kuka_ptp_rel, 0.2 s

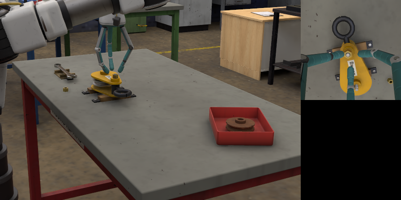R joints 113 7 -94 94 -74 87 120, 423 136 107, 0 0 -100, -83 56 0, 34, tips 0 -23 199, 21 12 200, -21 11 200. Torso joints 261. Base. Camera 35 -1388 516, 31 90 -31, 95 -32 1

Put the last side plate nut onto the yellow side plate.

PTP_REL {A1 -0.92, A2 -2.66, A3 1.87, A4 -0.08, A5 -0.66, A6 0.76, A7 -13.73}
GRIP(33.8)
